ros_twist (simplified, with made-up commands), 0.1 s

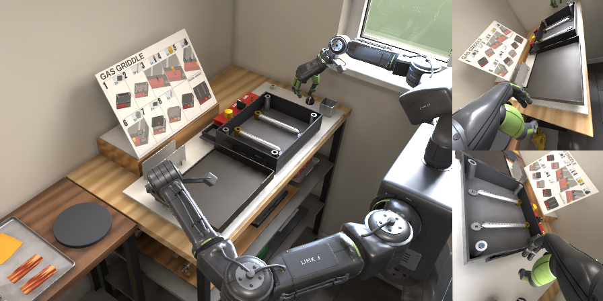R 569 -435 1009, 5 -12 -99, 73 68 -4, 24, tips 15 27 125, 24 66 126, 7 66 125, -10 40 66, -22 39 60. L 542 322 1055, 2 0 -100, -66 75 -1, 36, tips 15 -22 124, 24 -72 125, 6 -73 125, -10 -40 66, -22 -39 59. Base. Camera -44 913 1929, 45 -62 -64, -80 -60 2

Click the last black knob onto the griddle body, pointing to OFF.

right_twist: {linear: {x: 0.009, y: -0.044, z: -0.012}, angular: {x: -0.04, y: -0.03, z: -0.22}}
right_gripper: {position: 0.024}
right_thumb: {thumb_x: 0.000, thumb_y: 0.000, thumb_z: 0.000}
right_index: {index_x: 0.000, index_y: 0.000, index_z: 0.000}
right_middle: {middle_x: 0.000, middle_y: 0.000, middle_z: 0.000}
right_ring: {ring_x: 0.000, ring_y: 0.000, ring_z: 0.000}
right_little: {little_x: 0.000, little_y: 0.000, little_z: 0.000}
left_twist: {linear: {x: 0.000, y: 0.000, z: 0.000}, angular: {x: 0.00, y: 0.00, z: 0.00}}
left_gripper: {position: 0.036}
left_thumb: {thumb_x: 0.000, thumb_y: 0.000, thumb_z: 0.000}
left_index: {index_x: 0.000, index_y: 0.000, index_z: 0.000}
left_middle: {middle_x: 0.000, middle_y: 0.000, middle_z: 0.000}
left_ring: {ring_x: 0.000, ring_y: 0.000, ring_z: 0.000}
left_little: {little_x: 0.000, little_y: 0.000, little_z: 0.000}
cmd_vel: {linear: {x: 0.000, y: 0.000}, angular: {z: 0.00}}
